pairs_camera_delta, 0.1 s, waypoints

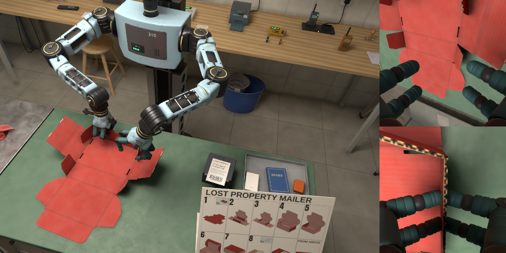R -378 36 1305, -6 70 71, 32 -66 68, 0, tips 19 -6 108, 19 7 108, -19 6 107, -19 -6 108. L -216 90 1059, -47 52 71, 85 48 21, 53, tips 19 35 118, 19 -34 117, -19 -35 117, -19 34 117. Base. Camera 1882, 5 -67 -74

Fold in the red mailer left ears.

R: position x=+0 y=+21 z=+10 rotation rx=-2.8 ry=-0.6 rz=+0.4 thumb thumb_x=+0 thumb_y=-2 thumb_z=+0 index index_x=+0 index_y=+2 index_z=+0 middle middle_x=+0 middle_y=+2 middle_z=+0 ring ring_x=+0 ring_y=-2 ring_z=+0 | L: position x=-25 y=+57 z=+45 rotation rx=-9.1 ry=+8.9 rz=-5.4 grip=-1 thumb thumb_x=+0 thumb_y=+0 thumb_z=+0 index index_x=+0 index_y=+0 index_z=+0 middle middle_x=+0 middle_y=+0 middle_z=+0 ring ring_x=+0 ring_y=+1 ring_z=+0 | base forward=+0 left=+0 turn_left=+0.0
